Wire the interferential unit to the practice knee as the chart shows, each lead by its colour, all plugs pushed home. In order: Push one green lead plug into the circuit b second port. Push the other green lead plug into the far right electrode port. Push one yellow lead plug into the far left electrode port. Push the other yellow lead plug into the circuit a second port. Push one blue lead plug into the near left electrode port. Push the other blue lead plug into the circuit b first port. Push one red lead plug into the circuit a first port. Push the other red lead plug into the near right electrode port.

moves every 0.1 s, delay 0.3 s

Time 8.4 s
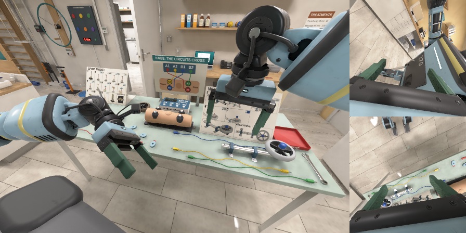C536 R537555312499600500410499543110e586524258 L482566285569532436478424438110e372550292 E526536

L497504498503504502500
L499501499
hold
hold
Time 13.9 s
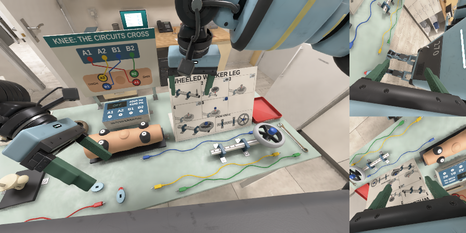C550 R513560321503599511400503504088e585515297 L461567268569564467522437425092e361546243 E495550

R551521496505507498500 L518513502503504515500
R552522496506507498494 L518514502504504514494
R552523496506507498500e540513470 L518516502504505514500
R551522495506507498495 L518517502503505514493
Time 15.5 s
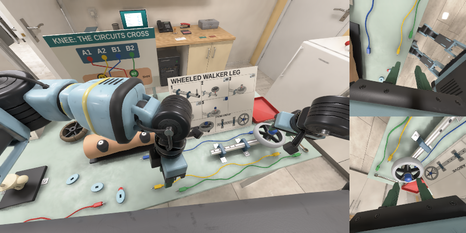C550 R601599313526588541411504546045e644539240 L493598272486596475534481408038e424539292 E495550

R549528493506507498500e501503475 L519531501504504514500e530507496
R544529492506506498500 L518532500503504512500e546516490
R529526493505504499500 L513528498502503509500
R514523493502502499500 L507522496501502504500
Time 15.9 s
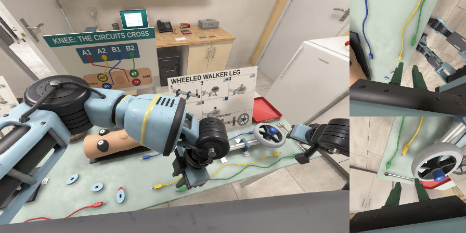C550 R623610310533583546417502556036e646540225 L502610272464591482530493405024e447543292 E495550

R504512497 L501512498
R500505499 L500505498
hold
hold
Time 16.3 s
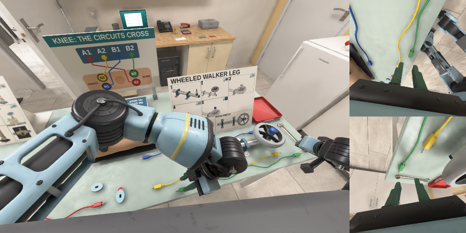C550 R636622307538579548421500561036e646541220 L507622271451586486527500404024e461549289 E495550

hold
hold
R499504499500501500500 L500505500
R499510497 L501510499
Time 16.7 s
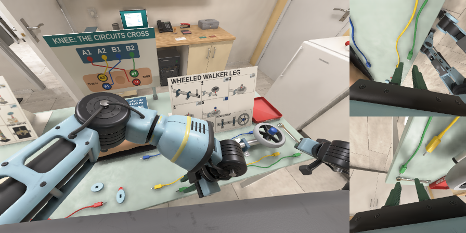C550 R636623307538579548421500561036e646541221 L507623271452587487526500403024e461550288 E495550

R499515496500502500500 L501515498501501500500e501514497
R499516496 L501517498e501516496
R499515497 L501516499e500515496
R500514499 L501514500e500514497
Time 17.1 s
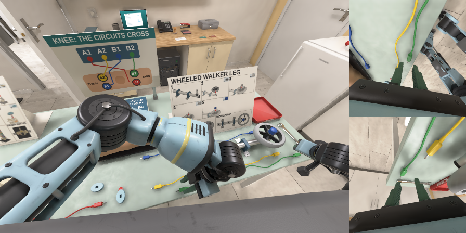C550 R636626306538579548422500562036e646542222 L507626271452587487526500403024e462551288 E495550

R500511500 L500511500
R500507500 L500507500
R500503500 L500504500
R500502500
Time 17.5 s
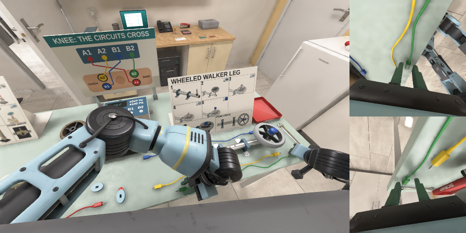C550 R636632305539579548422500563036e646542226 L508633270452587488525500403024e462558286 E495550

hold
hold
R500500500501500501464 L500500500500500500476
hold
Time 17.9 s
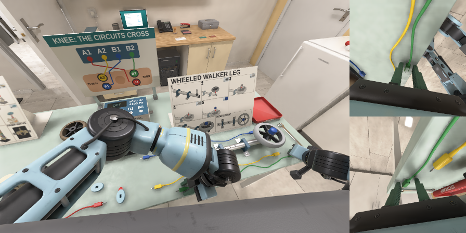C550 R636634305539579548422500563036e646542227 L507634270451587488525501403024e462559286 E495550

R500500500500500500500
hold
R500500500
hold
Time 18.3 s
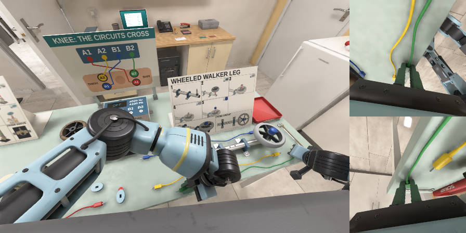C550 R636634305538579548422499563012e646542227 L507634270451587488525501403012e462559286 E495550

hold
R490492497499502503500 L496491504500500498500
R479483494499505507500 L492481508501500495500
R468472493498507510500 L484474513502500493500
R460466494497509513500 L477473517502500491500
R458462497497510515500 L471476521502500489500
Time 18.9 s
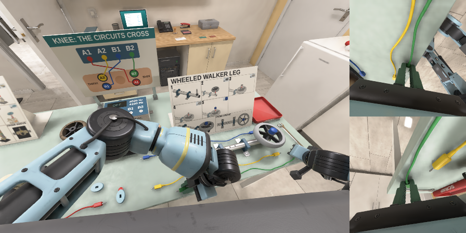C550 R634633304538580547423499564012e646542226 L507633271452587488525500403012e461558287 E495550

R458460502497510516500 L468481523502500488500
R458460504497510516500 L466485523503500489500
R458460506497510516500 L465487522503500489500
R459460506497510515500 L466488522503500488500
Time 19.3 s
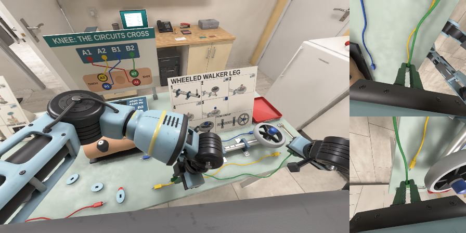C550 R619619302528587540433488573012e646541223 L498622278465593491525500403012e443550292 E495550

R458459506497510515500 L466487523503500488500
R458459506497510516500 L466487523503500488500
R458459507497510516500 L466486524503500488500
R457460507498510516500 L467486525503500488500
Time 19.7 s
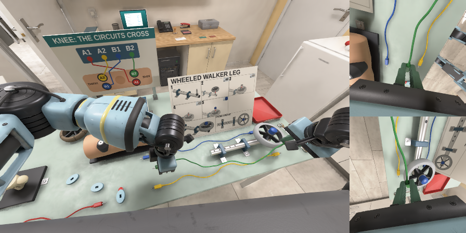C550 R601601304513593533449477583012e646540229 L483616288482598495525500403012e418544290 E495550

R455462507498510516500 L468486526503500488500
R452465506497510516500e490486532 L469486528503500488500
R450469506497510516500e488484533 L470486529503500488500
R448474507497510516500e486485532 L472486530503500488500
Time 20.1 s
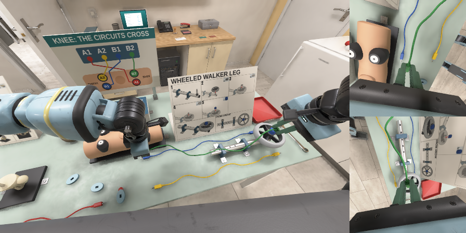C550 R583584307496596529468471590012e644536240 L468610298500600500525500403012e394542281 E495550

R445479506497510516500e483488533 L472486531503500488500
R443484505498510515500e482488532 L474484533504500488500
R442490505498510515500 L475484534504500488500
R441495505498509514500 L476484536503500488500
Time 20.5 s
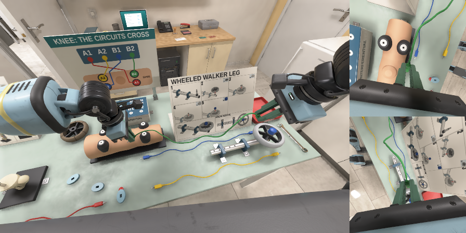C550 R561571310478594527490471595012e638531255 L455605311518598504526500403012e379542270 E495550

R442501504498508513500 L478485536503500488500
R442506504499508513500e471497534 L479485537503500488500
R443509504499507512500 L480484537504501488500e502502502
R443511503499507512500 L480484538504501488500
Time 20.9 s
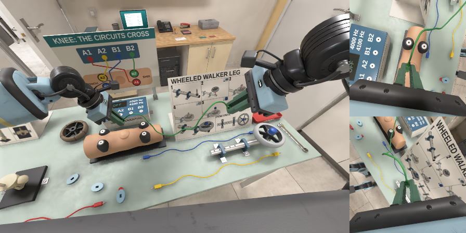C550 R536566311462588527510474596012e629526270 L444598325536593509526500403012e373542263 E495550

R443512504499507512500 L480484539504500488500
R443513504499507511500 L482487539503500487500
R443512504499507511500 L485488540503500486500
R444513504499508512500e456518524 L493496537504500486500
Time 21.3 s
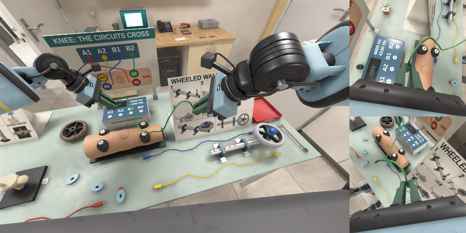C550 R511569313450581530525480595012e615526284 L435591342552584514525500403012e374544264 E495550

R445514505498508512500e455521520 L503504533504500486500
R446518507499507511500e456527517 L517515525504499486500
R450522510499507511500e458533512 L527523517504499487500
R457532513499506510500e465540506 L531531512503500488500
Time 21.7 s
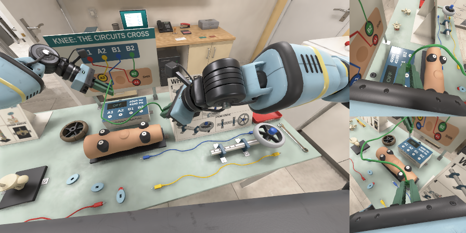C550 R487574314441573534537488592012e596532296 L429587358568571517524500403012e383548272 E495550

R465536516500505508500e472539501 L530528510503500489500
R480536513500504505500e483533498 L520527506502500493500
R492529507e493524497 L509522502
R498516502e499513498 L502512500
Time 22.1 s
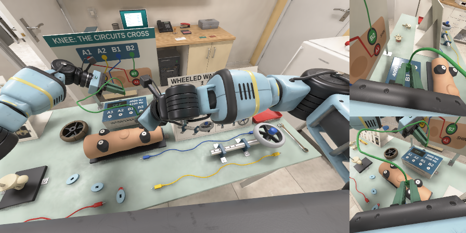C550 R465584317434565537548498588012e578546302 L438596366581555521525500403012e394557278 E495550

R500507501e500505499 L501505500
Re501502500
hold
hold
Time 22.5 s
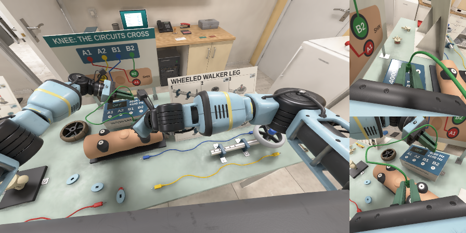C550 R459595320432562540551500586012e573556301 L444605367584550522525500403012e400563280 E495550

hold
hold
hold
hold
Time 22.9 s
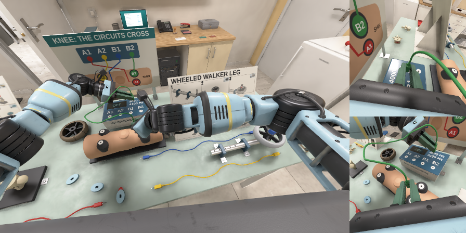C550 R459596321432562540551500586012e573556301 L444605368584550522525500403012e400563280 E495550

hold
R502500503500500501500 L504502495500500499500
R504501507 L508504490
R506501511 L513505486
R507501513 L516506483
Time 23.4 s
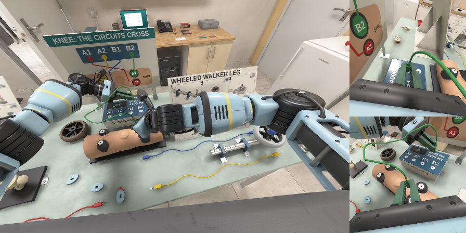C550 R459596321432562540551500586012e573556301 L444605368584550522525500403012e400563280 E495550

R508501514 L517507482500499499500
R507502513e506496499 L516507483
R504504509501501500500e503497500 L511507488
R502507505e501502499 L505508495
